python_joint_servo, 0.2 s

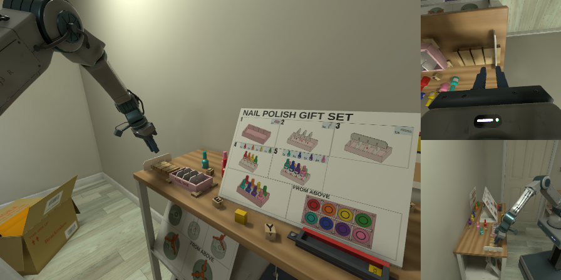R joints -3 41 20 88 -41 40 62, 687 144 93, 36 -11 -93, 29 96 0, 21. Torso joints 519. Base. Camera 99 -441 341, 85 45 -27, 45 -89 -6
arm.servo_j([-0.058, 0.724, 0.356, 1.538, -0.714, 0.702, 1.089])
arm.gripper.move(0.021)
torso.move(0.519)
base.move(0.000, 0.000, 0.000)

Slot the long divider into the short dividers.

arm.servo_j([-0.089, 0.749, 0.345, 1.513, -0.721, 0.703, 1.111])
